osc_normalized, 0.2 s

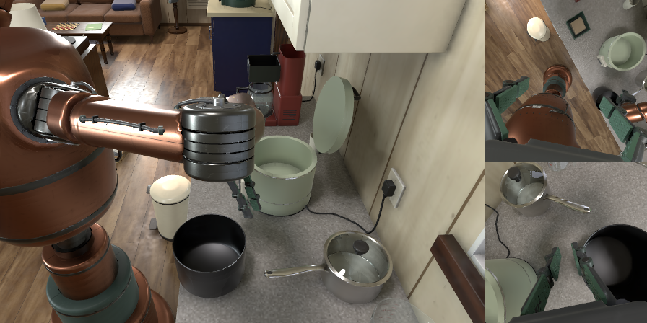R 328 -491 194, 5 -45 -89, -100 -9 -1, 26. L 430 -38 627, 0 0 -100, 0 -100 0, 138. Camera -162 -891 847, 59 52 -62, 67 -74 2

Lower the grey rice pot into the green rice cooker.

[-0.086, 0.174, -0.027, -0.086, -0.006, 0.003, 0.65, 0.000, 0.000, 0.000, 0.000, 0.000, 0.000, -1.00]
